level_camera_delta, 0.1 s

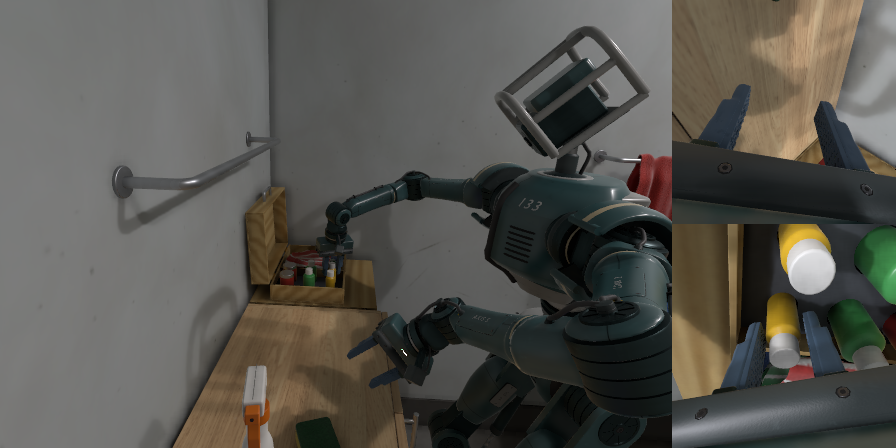R 3 524 1163, -7 98 19, -93 0 -36, 35. L 72 485 630, -66 69 29, -63 -72 28, 58. Base. Camera 585, 1 30 95, 100 -3 0

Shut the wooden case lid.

R500497500500500500507 L500500500 B500500500
